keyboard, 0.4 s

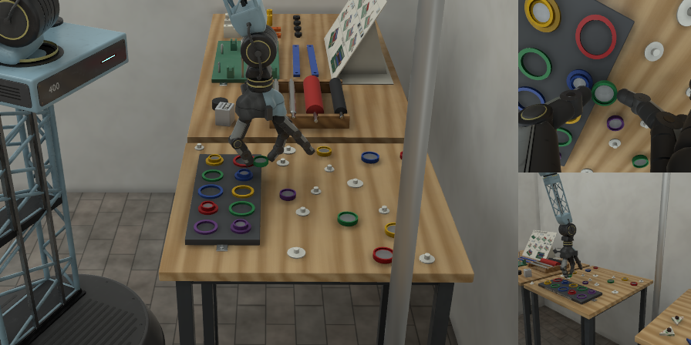R 1 865 1635, 1 100 0, 94 -1 35, 35, tips 0 -31 176, 30 115 164, 0 28 178, -30 117 164. Camera 934, 0 49 87, 100 0 0

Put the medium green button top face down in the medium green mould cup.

> a88 s9 e8 x15
